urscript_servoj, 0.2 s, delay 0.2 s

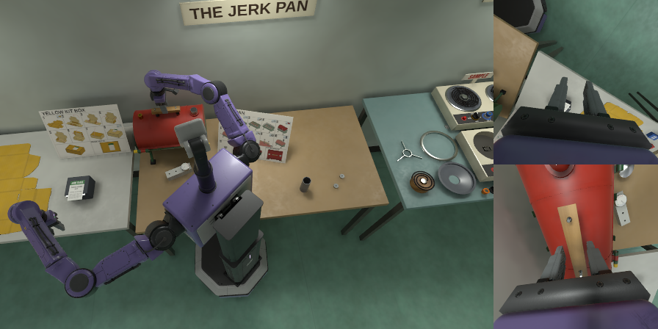R joints 126 16 32 62 -10 -89 -3, 630 -223 344, 0 -1 -100, -75 67 -1, 42. L joints 132 82 60 91 -39 -128 34, 456 516 366, 0 0 -100, 32 95 0, 32. Torso joints 795. Base. Camera -384 264 1591, 32 -36 -88, -75 -66 0
servoj([2.2064, 0.2796, 0.5499, 1.0860, -0.1779, -1.5528, -0.0474]) # right
rq_move(141) # right
servoj([2.3084, 1.4375, 1.0497, 1.5864, -0.6835, -2.2273, 0.5974]) # left
rq_move(168) # left
set_torso([0.795])
set_base([0.000, 0.000, 0.0000])

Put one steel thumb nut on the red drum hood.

servoj([2.2501, 0.2638, 0.5582, 1.0231, -0.0999, -1.6761, -0.0209]) # right
servoj([2.3075, 1.4354, 1.0494, 1.5852, -0.6834, -2.2261, 0.5970]) # left
set_base([0.000, 0.000, -0.0002])
